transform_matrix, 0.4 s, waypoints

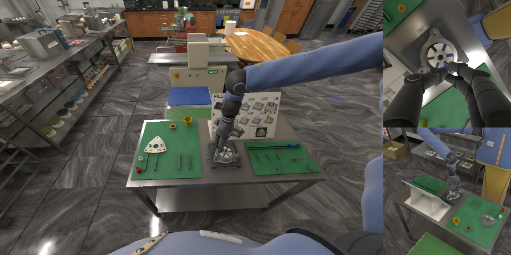R 563 -180 113, -11 3 -99, -75 65 11, 0, tips 0 -9 176, 15 10 178, -15 5 177. Base. Camera 137 -8 723, 68 -2 -73, -3 -100 0
matrix: -0.654 -0.748 -0.111 0.563 -0.755 0.655 0.033 -0.180 0.048 0.105 -0.993 0.113; gripper: 0.000; thumb: 0.000 -0.009 0.176; index: 0.015 0.010 0.178; middle: -0.015 0.005 0.177
base: 0.000 0.000 0.000

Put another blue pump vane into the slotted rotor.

matrix: -0.654 -0.749 -0.110 0.563 -0.755 0.654 0.037 -0.179 0.044 0.107 -0.993 0.108; thumb: 0.000 -0.004 0.174; index: 0.015 0.003 0.175; middle: -0.015 0.004 0.176
base: 0.000 0.001 0.000
